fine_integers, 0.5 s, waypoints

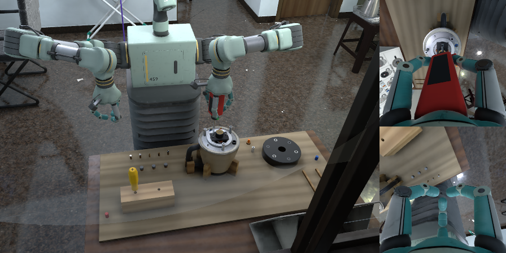R 344 -217 277, 0 0 -100, -84 -53 0, 16, tips 0 -16 132, 14 8 132, -14 8 133. L 390 162 315, -1 -1 -100, -84 -55 1, 37, tips 0 28 145, 21 -19 146, -22 -8 145. Base. Camera 1312 -104 1046, -75 14 -65, 16 99 3
34429,-21743,27714,27511,-15143,-13,1644,0,-1643,13219,1376,825,13226,-1411,793,13285,39000,16224,31542,27488,-14895,-42,3702,0,2787,14455,2107,-1906,14595,-2184,-798,14535,0,0,0

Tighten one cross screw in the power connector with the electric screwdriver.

34487,-21727,27692,27514,-15146,-32,1679,0,-1642,13220,1394,845,13242,-1432,812,13302,38908,16193,31546,28954,-11505,-112,2217,0,-140,12909,-794,2393,11295,2106,-882,12036,0,-1,1
